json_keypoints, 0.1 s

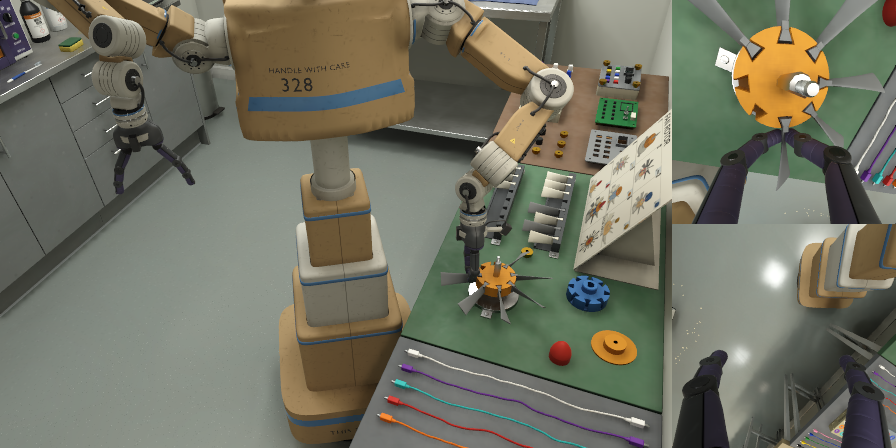R 272 -386 1167, 0 0 -100, 0 100 0, 126, tips 0 -74 146, 0 74 147. L 349 288 847, 21 -2 -98, 97 -10 21, 0, tips 0 7 145, 0 -8 146. Base. Camera 1265 -62 1809, -77 4 -63, 11 99 -8
{"right": {"points": [271.9, -385.7, 1286.9, 271.7, -458.6, 1166.8, 271.7, -312.5, 1167.0], "thumb": [0.0, -74.4, 146.1], "index": [0.0, 73.6, 146.7]}, "left": {"points": [323.5, 291.1, 964.0, 358.3, 287.4, 848.8, 338.8, 289.3, 844.6], "thumb": [0.0, 7.3, 145.3], "index": [0.0, -7.7, 146.1]}, "base": [0.0, 0.0, 0.000]}

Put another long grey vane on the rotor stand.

{"right": {"points": [272.0, -385.4, 1287.0, 271.7, -458.3, 1166.9, 271.7, -312.2, 1167.1]}, "left": {"points": [323.1, 291.3, 959.8, 358.0, 287.5, 844.6, 338.4, 289.5, 840.4], "thumb": [0.0, -15.7, 132.3], "index": [0.0, 27.3, 122.1]}, "base": [-0.1, 0.1, 0.000]}
